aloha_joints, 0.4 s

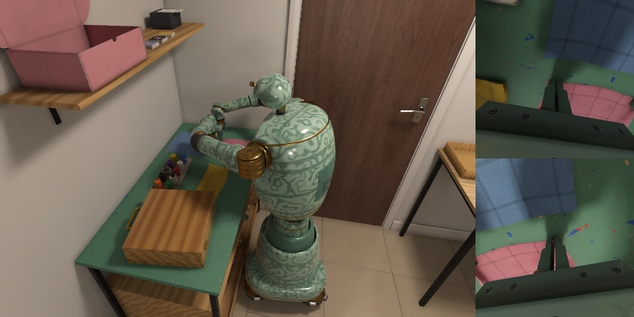R joints 95 26 -99 65 -119 92 -9, 621 -202 794, 0 -3 -100, 36 -93 2, 5. L joints 95 -4 -101 57 118 -92 110, 560 -42 793, -1 -1 -100, 37 -93 0, 3. Torso joints 235. Base. Camera -358 926 1750, 48 -64 -60, -81 -59 -2
[1.658, -0.067, -1.767, 0.990, 2.055, -1.603, 1.921, 0.02, 1.663, 0.451, -1.732, 1.128, -2.081, 1.606, -0.151, 0.04, 0.235, 0.000, 0.000, 0.000]

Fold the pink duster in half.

[1.700, -0.037, -1.760, 1.069, 2.071, -1.618, 1.971, 0.05, 1.698, 0.476, -1.725, 1.191, -2.073, 1.636, -0.125, 0.00, 0.235, 0.000, 0.000, 0.000]
